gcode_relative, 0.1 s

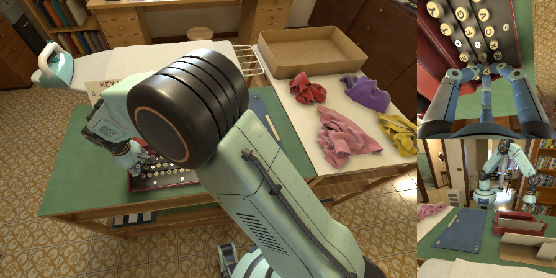R 376 415 894, 9 -1 -100, -61 79 -6, 13, tips 0 -14 147, 13 7 147, -13 8 147. Base. Head -8 56. Camera 43 200 1515, 55 -8 -83, -14 -99 0

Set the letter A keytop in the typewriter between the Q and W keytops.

G91 G1 X-0.4 Y-0.3 Z-2.7 A-0.1 B-0.5 C0.5 S0.0
M100 (thumb) 0.0 1.0 -0.2
